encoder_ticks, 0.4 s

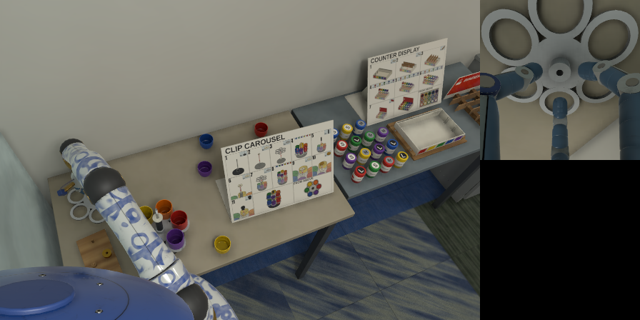R joints -17 62 -3 65 3 53 15, 633 163 50, 0 0 -100, 100 -2 0, 44, tips 0 -30 147, 26 15 147, -26 15 147. Torso joints 582. Base. Camera -193 41 1298, 51 -28 -82, -39 -92 7
1851,2757,2016,2784,2084,2652,2218,44,0,-30,147,26,15,147,-26,15,147,582,0,0,2048

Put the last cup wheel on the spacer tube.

1851,2785,2018,2776,2084,2632,2216,29,0,-21,147,19,11,147,-19,11,147,582,0,0,2048
